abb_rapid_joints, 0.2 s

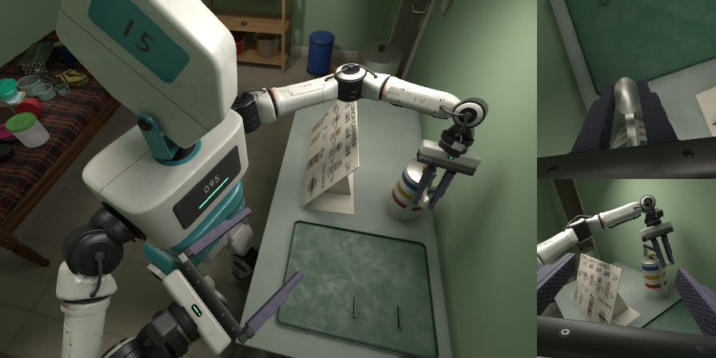R joints 34 48 -2 136 112 -57 -173, 345 -63 1275, 20 98 -7, 91 -21 -35, 128. L joints 101 51 -95 58 -66 90 -72, 572 364 1054, 7 -36 -93, -98 -18 0, 30. Torso joints 397. Base. Camera 470 -227 1732, -36 49 -79, 83 56 -3
T_ROB_R: MoveAbsJ [34.2,47.7,-1.8,136.1,112.0,-57.1,-172.6], vmax, fine, tool0;
T_ROB_R: g_MoveTo 128.0;
T_ROB_L: MoveAbsJ [100.9,51.3,-94.9,58.2,-66.0,89.8,-71.5], vmax, fine, tool0;
T_ROB_L: g_MoveTo 29.6;
Set_torso [397.0];
Set_base [0.0,0.0,0.0];

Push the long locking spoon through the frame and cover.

T_ROB_L: MoveAbsJ [100.8,52.4,-94.6,55.9,-66.4,91.3,-74.6], vmax, fine, tool0;
T_ROB_L: g_MoveTo 0.0;
